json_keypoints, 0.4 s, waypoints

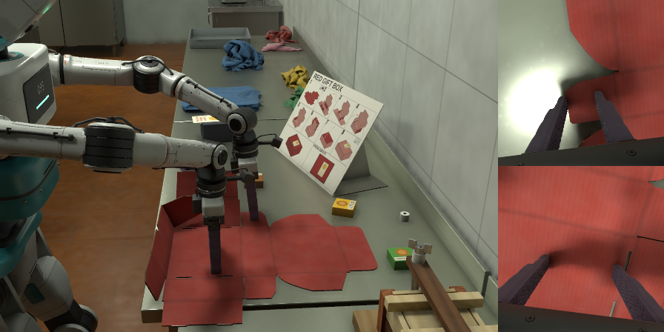R 521 -98 15, 1 0 -100, 4 -100 0, 104. L 627 116 15, 11 -5 -99, -1 -100 5, 45. Base. Camera 541 -1266 750, 5 92 -40, 100 -6 -1
{"right": {"points": [519.2, -97.7, 134.7, 518.0, -36.1, 14.6, 523.0, -159.6, 14.8]}, "left": {"points": [613.9, 122.9, 134.0, 626.3, 83.7, 16.7, 627.2, 149.0, 13.2]}, "base": [0.0, 0.0, 0.000]}

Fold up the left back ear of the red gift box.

{"right": {"points": [514.8, -90.8, 107.7, 511.8, -28.9, -12.3, 517.9, -152.7, -12.3]}, "left": {"points": [610.1, 127.0, 150.6, 626.7, 76.1, 38.5, 629.3, 139.2, 28.5]}, "base": [0.0, -0.1, 0.000]}
